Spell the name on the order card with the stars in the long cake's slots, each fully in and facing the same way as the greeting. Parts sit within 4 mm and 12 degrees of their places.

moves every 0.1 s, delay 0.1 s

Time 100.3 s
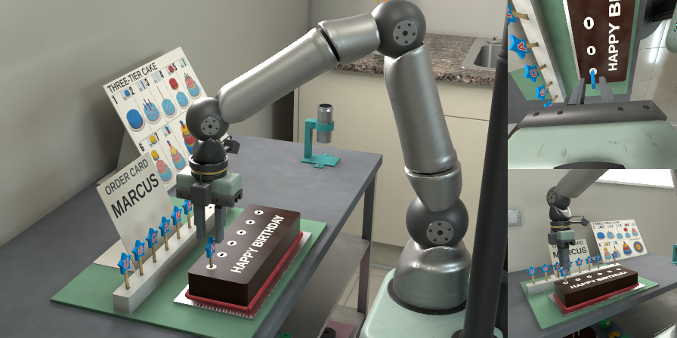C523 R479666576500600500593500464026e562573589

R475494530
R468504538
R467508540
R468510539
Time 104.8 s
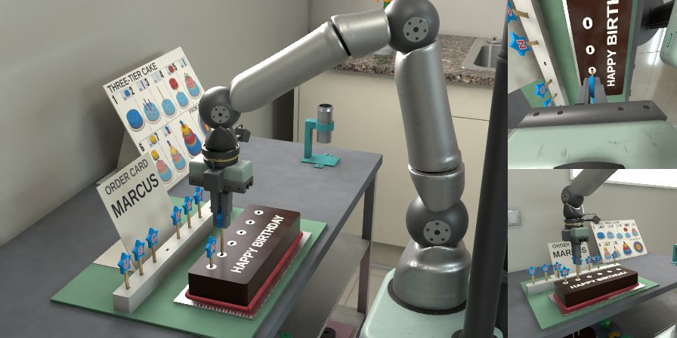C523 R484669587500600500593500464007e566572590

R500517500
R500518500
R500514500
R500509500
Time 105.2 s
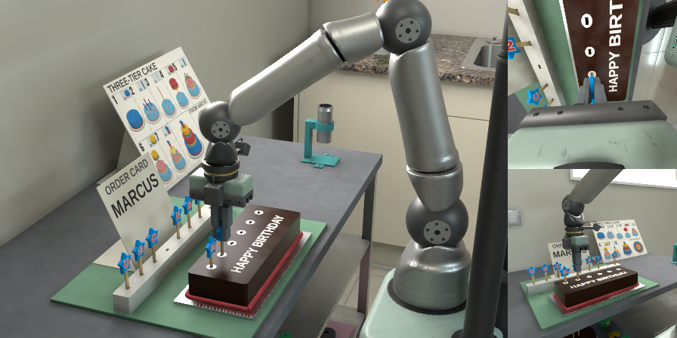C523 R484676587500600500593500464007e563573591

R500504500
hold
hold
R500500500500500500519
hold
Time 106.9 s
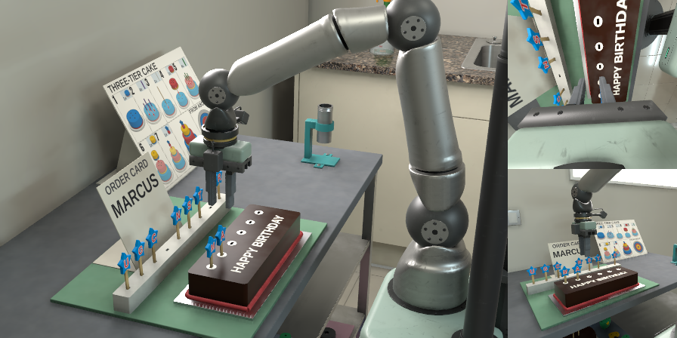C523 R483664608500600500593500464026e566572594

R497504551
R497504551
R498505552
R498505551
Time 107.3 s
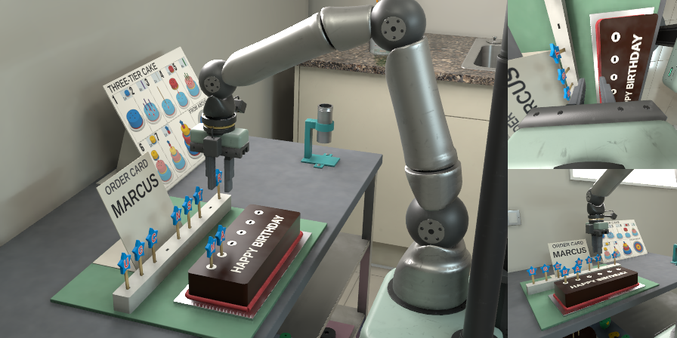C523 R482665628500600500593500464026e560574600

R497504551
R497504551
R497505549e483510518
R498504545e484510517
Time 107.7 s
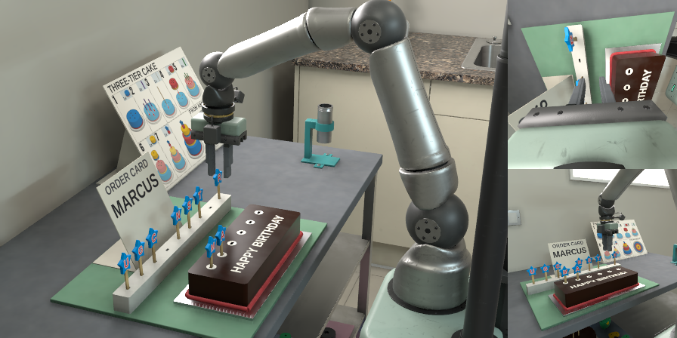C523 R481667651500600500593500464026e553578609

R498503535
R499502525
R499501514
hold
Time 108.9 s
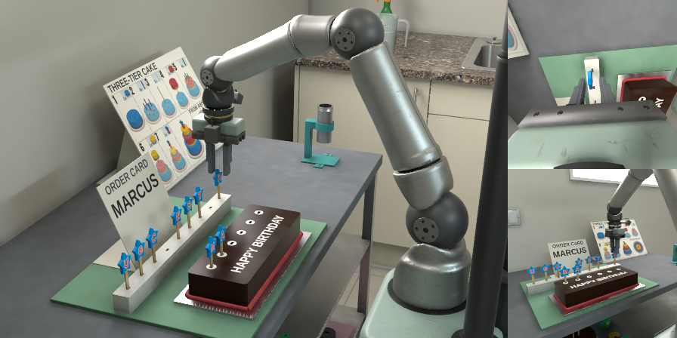C523 R480677665500600500593500464026e547583616

R500515500
R500507500
hold
hold
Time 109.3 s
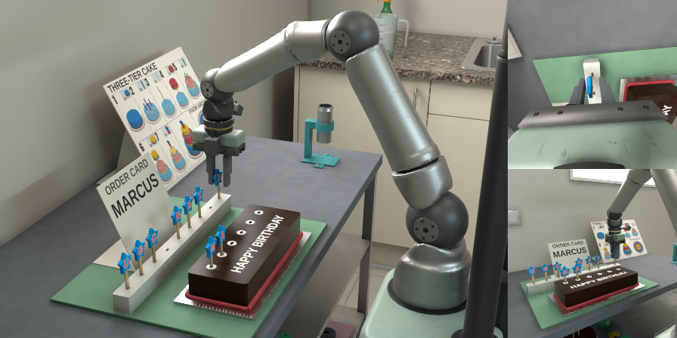C523 R480681665500600500593500464026e546584617

R500500500500500500482
hold
hold
hold
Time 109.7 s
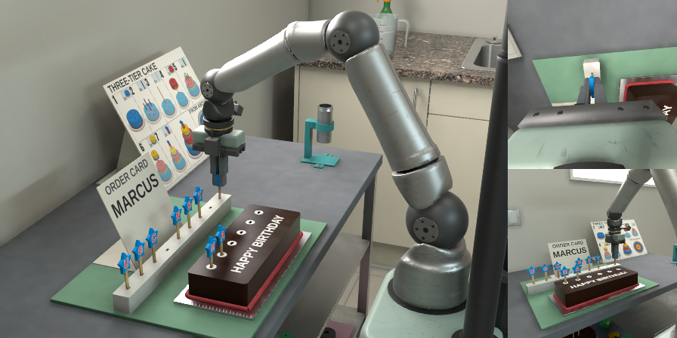C523 R480681665500600500593500464007e546584617

R500499500
R500491500
R500481500
R500470500
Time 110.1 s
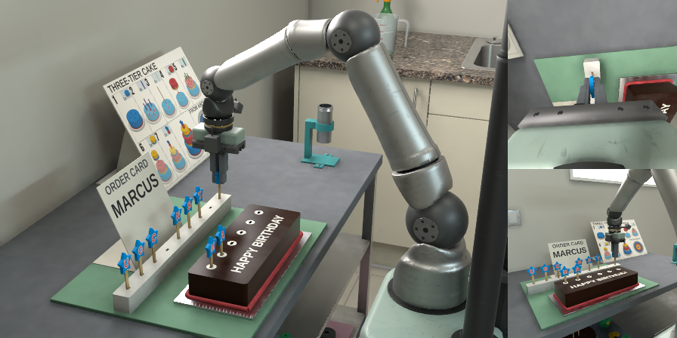C523 R480677665500600500593500464007e547583616

R501463497
R508470484
R513482469
R511492457
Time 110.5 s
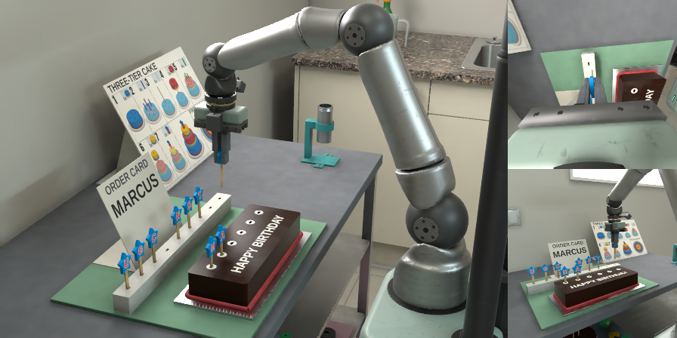C523 R483665658500600500593500464007e554578610

R505498450
R501500447
R500500447
R499500447
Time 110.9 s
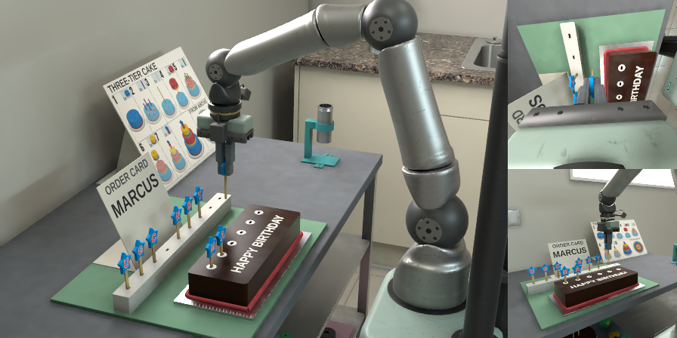C523 R485664636500600501593500464007e562574600

R499500447
R500500447
R501500447
R504502451
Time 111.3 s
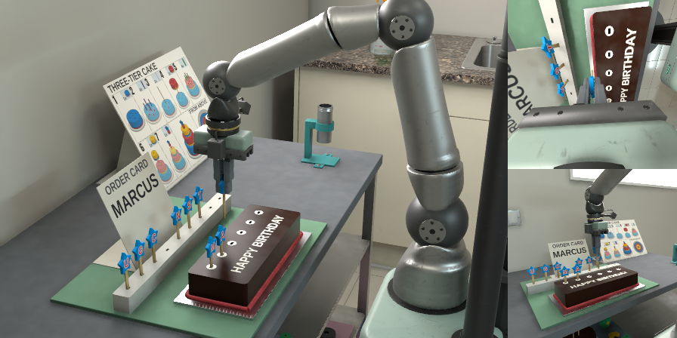C523 R485664612500600501593500464007e567572594

R508504458
R510505471
R509505484
R505504494
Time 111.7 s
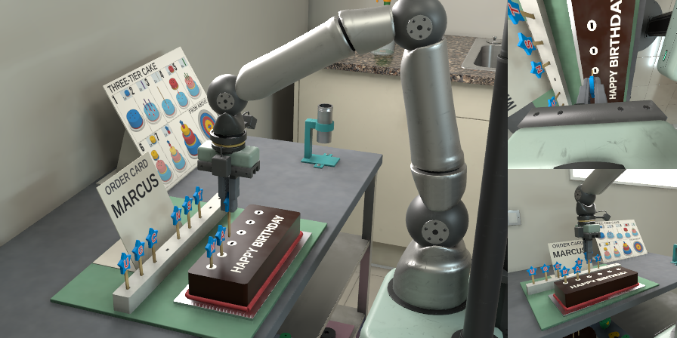C523 R488666599500600501593500464007e571571591

hold
R500500500
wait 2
R500502501
R500504500
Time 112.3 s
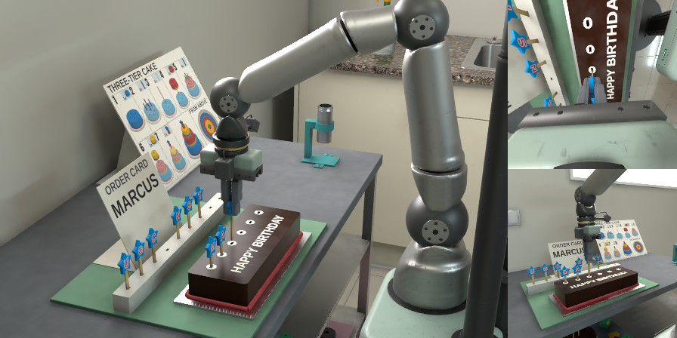C523 R489667598500600500593500464007e571571591

R500509500
R500514500
R500517500
R500517500
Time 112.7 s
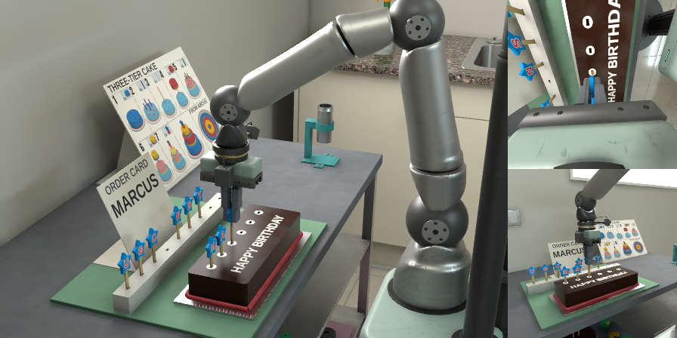C523 R489673598500600500593500464007e569572591

R500514500
R500510500
hold
hold
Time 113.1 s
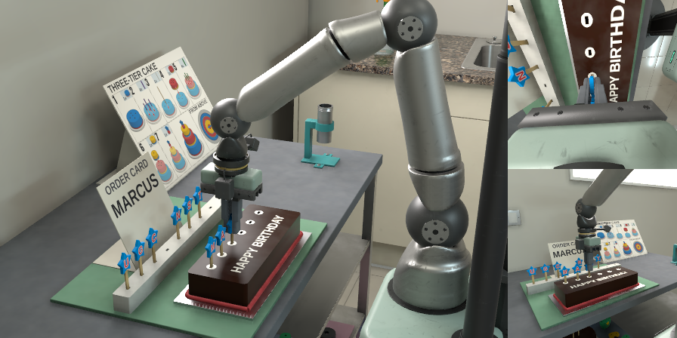C523 R489677598500600500593500464007e566572592

hold
R500500500500500500519
hold
hold
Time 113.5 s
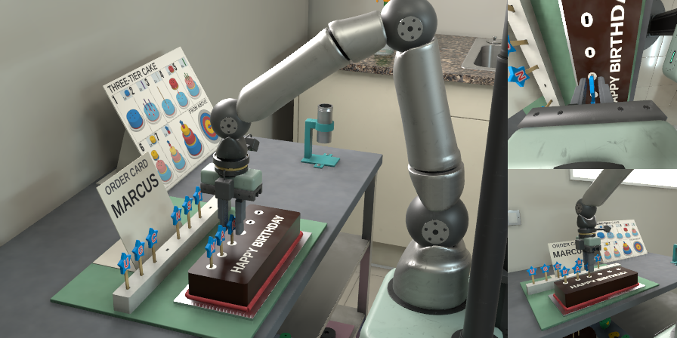C523 R489677598500600500593500464026e566572592

hold
R500495500
R500485500
R498476500
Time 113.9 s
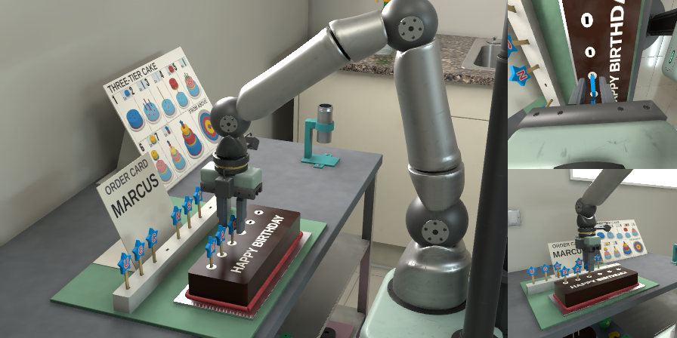C523 R489674598500600500593500464026e568572592

R495470499
R484474497
R469487494
R455500492
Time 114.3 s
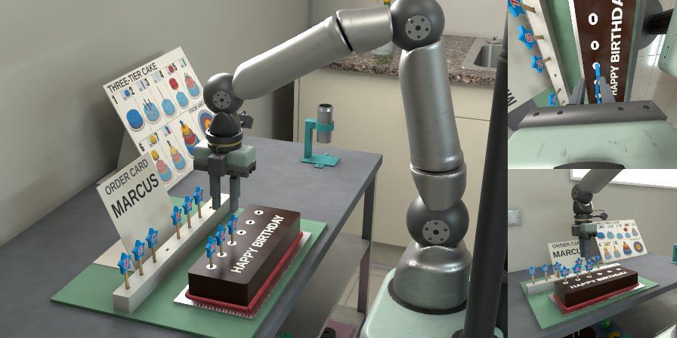C523 R481664597500600500593500464026e565572592

R449507490
R448509490
R450510491
R460508493
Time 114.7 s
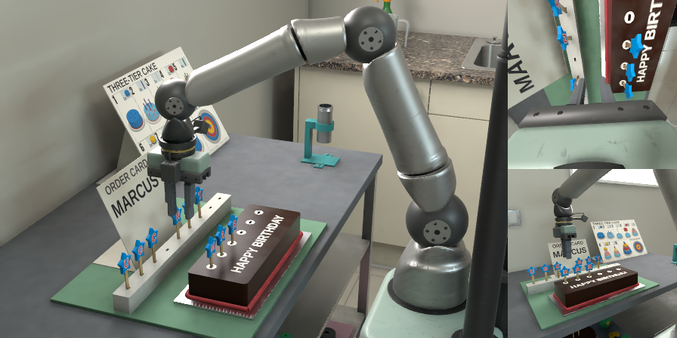C523 R459667593501600500593500464026e545580594

R473505495
R485502497
R494501499
hold
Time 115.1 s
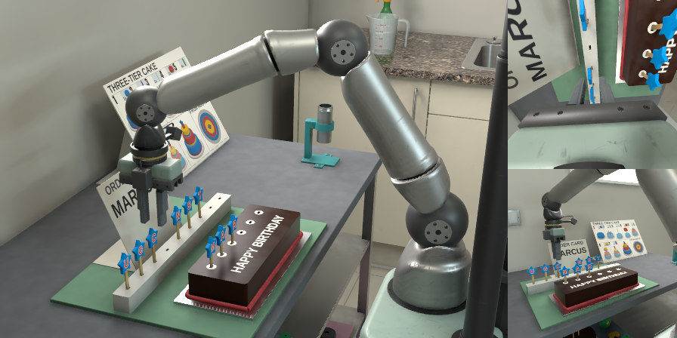C523 R451669591500600500593500464026e538584594

R500500500
hold
R500505500
R500514500
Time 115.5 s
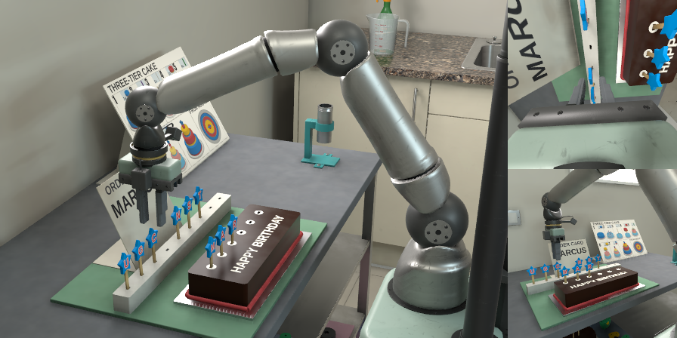C523 R451669591500600500593500464026e537584595

R500522500
R500525500
R501521500
R501515500
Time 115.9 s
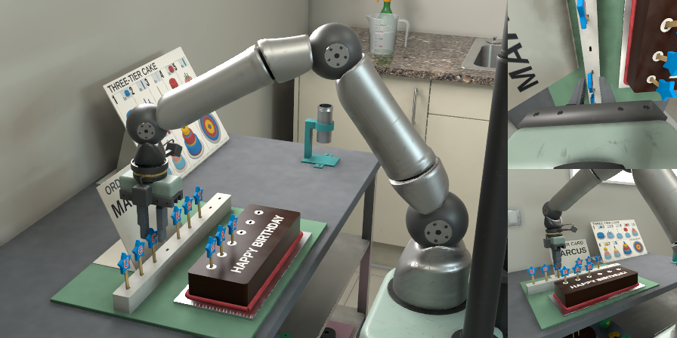C523 R451679591500600500593500464026e535586595

R500508500
hold
hold
R500500500500500500482
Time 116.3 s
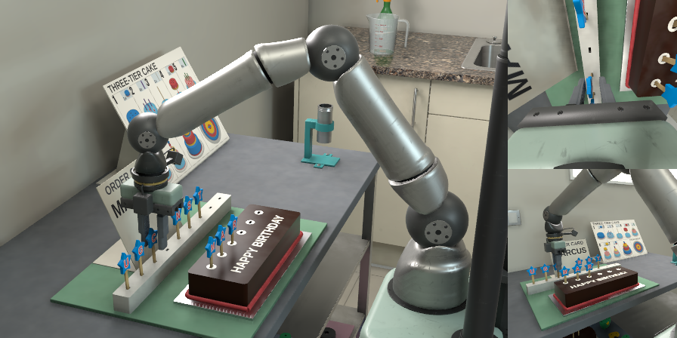C523 R451681591500600500593500464026e534586595

hold
hold
hold
R500498500
R500490500
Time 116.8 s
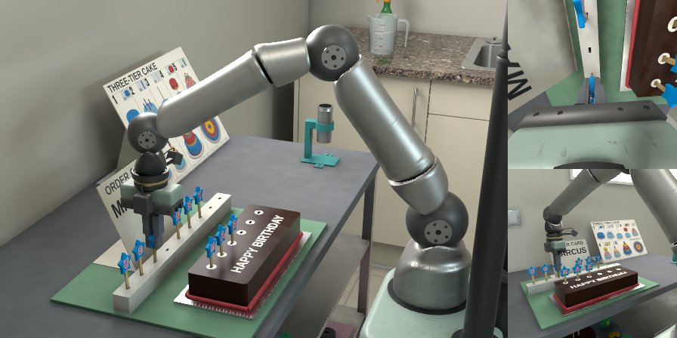C523 R451681591500600500593500464007e534586595

R500481500
R500470500
R503463501
R519470504
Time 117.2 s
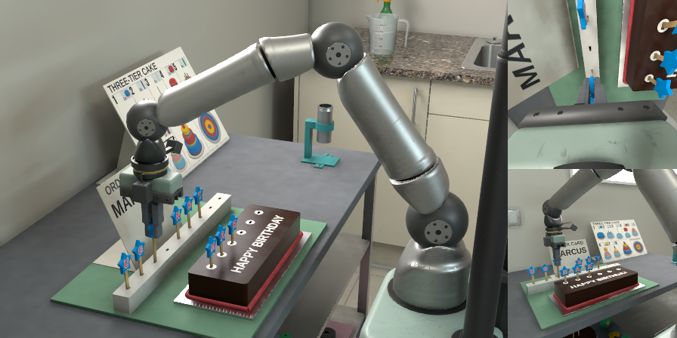C523 R451671591500600500593500464007e538583595

R535482509
R543492517
R546498525
R546500529
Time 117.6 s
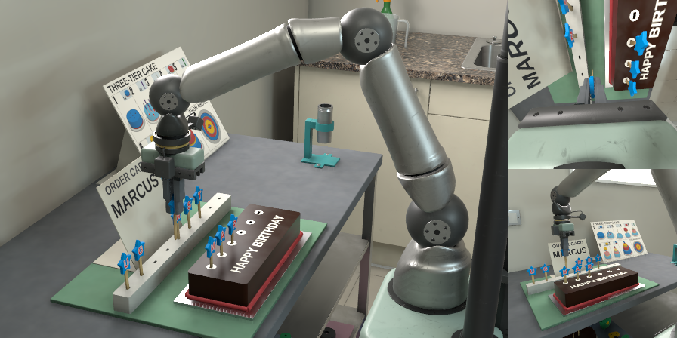C523 R467664597500600500593500464007e555576595

R545500529
R543502524
R541504518
R530505510
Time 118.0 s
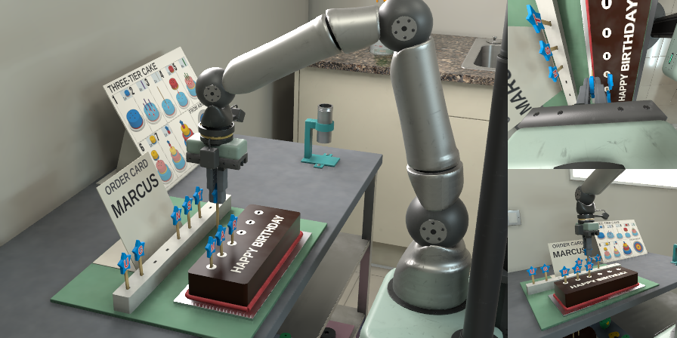C523 R486665609500600500593500464007e570571593

R519506503
R508504500
hold
R500500500
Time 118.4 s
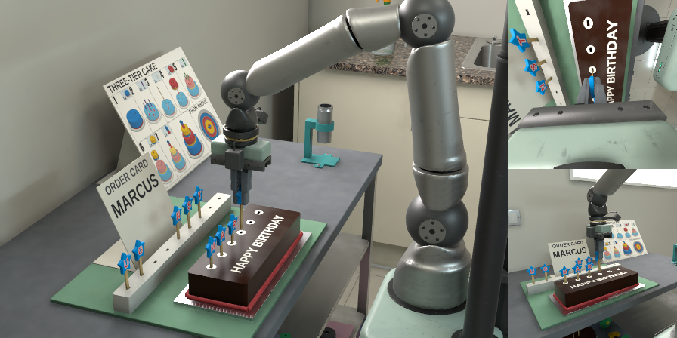C523 R493667610500600500593500464007e574571592

hold
hold
R499502500
R499505500
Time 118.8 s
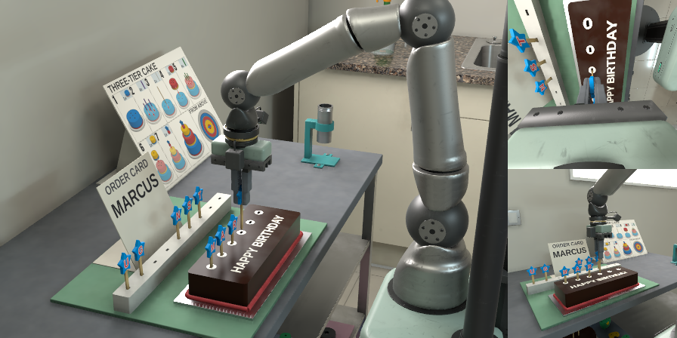C523 R493667610500600500593500464007e574571592

R500509500
R500513500
R500517500
R500518500
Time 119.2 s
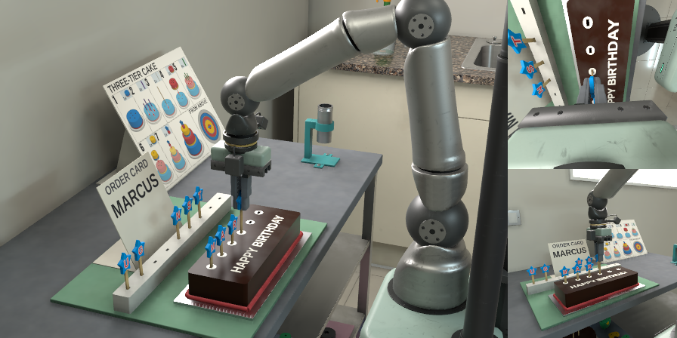C523 R493673610500600500593500464007e571571593

R500514500
R500509500
R500504500
R500501500
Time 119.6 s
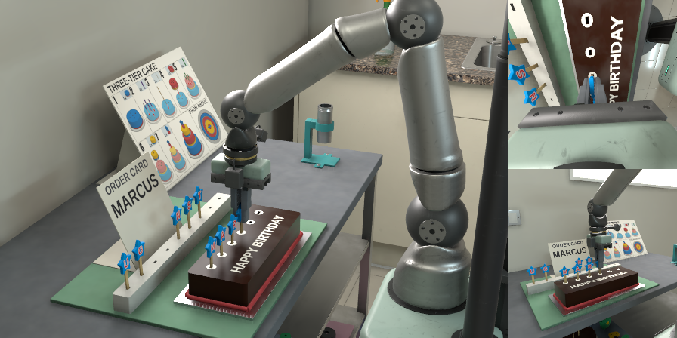C523 R493677610500600500593500464007e569572594

hold
hold
R500500500500500500519
hold
hold
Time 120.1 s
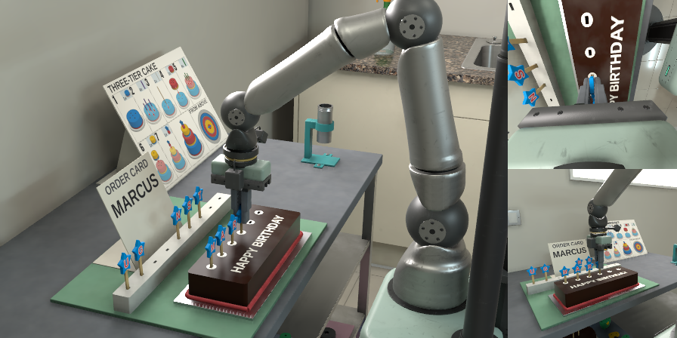C523 R493677610500600500593500464026e569572594

hold
R500498500
R500491500
R499483500
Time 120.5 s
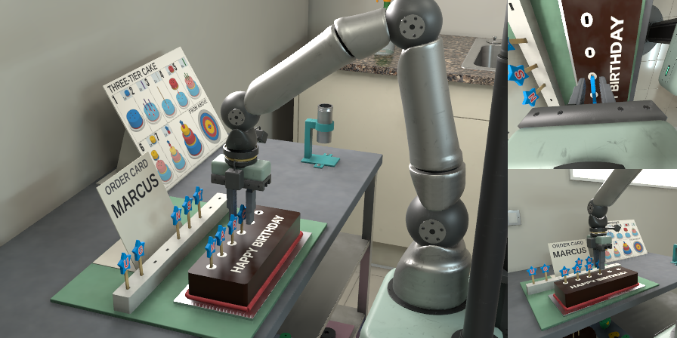C523 R493676610500600500593500464026e570571593

R499474499
R496470496
R486477488
R474488479
